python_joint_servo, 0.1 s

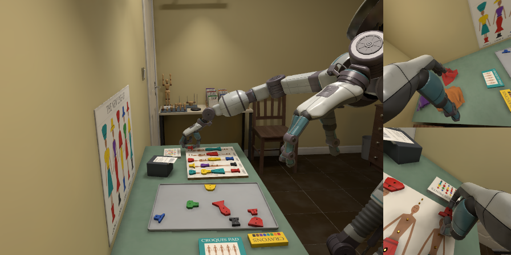R joints 91 68 -89 64 98 -29 -10, 784 -692 28, 3 -1 -100, 100 1 3, 14, tips 24 34 133, 26 82 134, 9 55 79. L joints 104 94 -60 141 70 -86 66, 498 416 403, 2 1 -100, -94 -35 -3, 119, tips 22 14 152, 30 -130 154, 6 -130 154. Torso joints 460. Base. Camera 783 1053 645, -1 -96 -26, -100 1 -2
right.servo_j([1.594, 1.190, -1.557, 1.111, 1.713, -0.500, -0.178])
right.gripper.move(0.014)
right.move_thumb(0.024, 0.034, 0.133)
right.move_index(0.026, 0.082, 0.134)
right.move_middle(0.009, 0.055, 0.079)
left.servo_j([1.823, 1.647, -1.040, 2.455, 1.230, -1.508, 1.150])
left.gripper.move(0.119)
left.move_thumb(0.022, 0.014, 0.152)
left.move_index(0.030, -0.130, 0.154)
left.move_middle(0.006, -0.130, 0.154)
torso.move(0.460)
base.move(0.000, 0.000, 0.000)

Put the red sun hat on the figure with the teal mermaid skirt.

right.servo_j([1.596, 1.189, -1.559, 1.116, 1.703, -0.499, -0.166])
right.gripper.move(0.000)
right.move_thumb(0.025, 0.039, 0.131)
right.move_index(0.026, 0.078, 0.133)
